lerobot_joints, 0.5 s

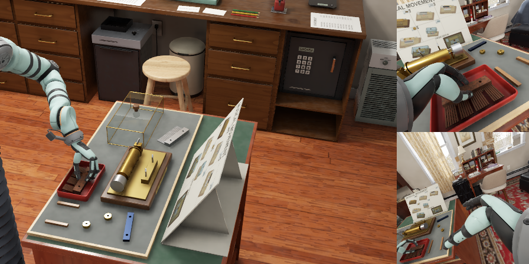R joints 18 71 -14 132 -109 38 -115, 410 -136 1079, -5 91 -41, 99 0 -10, 81, tips 13 -10 103, 18 89 104, 3 90 105. L joints -16 51 -12 132 33 -57 91, 349 293 837, 20 -46 -86, -92 -40 0, 16, tips 13 -25 104, 18 -52 105, 3 -56 106. Torso joints 274. Base. Camera 1328 -485 1894, -46 67 -58, 81 59 4
{"right_j1.pos": 17.8, "right_j2.pos": 71.5, "right_j3.pos": -14.0, "right_j4.pos": 131.7, "right_j5.pos": -109.4, "right_j6.pos": 38.1, "right_j7.pos": -114.9, "right_grip.pos": 100, "right_thumb_x.pos": 12.6, "right_thumb_y.pos": -10.3, "right_thumb_z.pos": 103.3, "right_index_x.pos": 17.8, "right_index_y.pos": 89.0, "right_index_z.pos": 104.3, "right_middle_x.pos": 3.4, "right_middle_y.pos": 89.6, "right_middle_z.pos": 105.3, "left_j1.pos": -16.1, "left_j2.pos": 51.4, "left_j3.pos": -12.1, "left_j4.pos": 131.8, "left_j5.pos": 32.9, "left_j6.pos": -57.5, "left_j7.pos": 91.1, "left_grip.pos": 20, "left_thumb_x.pos": 13.1, "left_thumb_y.pos": -24.8, "left_thumb_z.pos": 104.4, "left_index_x.pos": 18.4, "left_index_y.pos": -51.8, "left_index_z.pos": 104.7, "left_middle_x.pos": 2.6, "left_middle_y.pos": -55.6, "left_middle_z.pos": 105.7, "t1.pos": 274.4, "forward.pos": 0.0, "left.pos": 0.0, "turn_left.pos": 0.0}

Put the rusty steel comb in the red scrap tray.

{"right_j1.pos": 17.8, "right_j2.pos": 71.4, "right_j3.pos": -14.0, "right_j4.pos": 131.7, "right_j5.pos": -109.5, "right_j6.pos": 38.1, "right_j7.pos": -114.9, "right_grip.pos": 100, "right_thumb_x.pos": 12.6, "right_thumb_y.pos": -10.3, "right_thumb_z.pos": 103.3, "right_index_x.pos": 17.8, "right_index_y.pos": 89.0, "right_index_z.pos": 104.3, "right_middle_x.pos": 3.4, "right_middle_y.pos": 89.6, "right_middle_z.pos": 105.3, "left_j1.pos": -15.9, "left_j2.pos": 51.4, "left_j3.pos": -12.3, "left_j4.pos": 131.6, "left_j5.pos": 33.0, "left_j6.pos": -57.7, "left_j7.pos": 91.1, "left_grip.pos": 26, "left_thumb_x.pos": 12.7, "left_thumb_y.pos": -22.0, "left_thumb_z.pos": 103.9, "left_index_x.pos": 18.4, "left_index_y.pos": -53.7, "left_index_z.pos": 104.7, "left_middle_x.pos": 2.7, "left_middle_y.pos": -58.2, "left_middle_z.pos": 105.8, "t1.pos": 274.3, "forward.pos": 0.0, "left.pos": 0.0, "turn_left.pos": 0.0}
